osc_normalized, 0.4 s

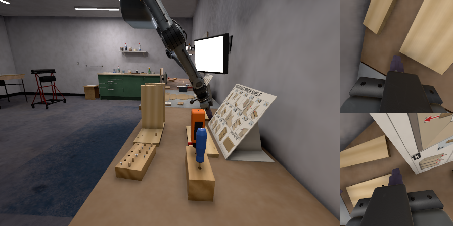R 468 -128 900, 44 11 -89, -27 -93 -25, 0. L 498 158 897, 40 -21 -89, -91 -14 -38, 0. Base. Camera 236 -1186 1227, -3 96 -28, 100 4 2

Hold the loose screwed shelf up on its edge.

[0.004, 0.039, -0.107, 0.000, 0.000, 0.000, 1.00, -0.008, -0.043, -0.106, 0.000, 0.000, 0.000, 1.00, 0.000, 0.000, 0.000]
